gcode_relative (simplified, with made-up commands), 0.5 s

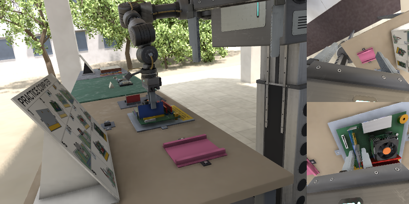R 453 -168 77, 0 0 -100, -14 -99 0, 21. L 511 370 302, 0 0 -100, 69 -73 0, 110. Base. Camera 779 663 334, -36 -90 -26, -91 40 -11

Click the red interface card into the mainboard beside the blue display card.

T1 G91 G1 X0.2 Y-0.4 Z18.3 A0.0 B0.0 C0.0 S21.5
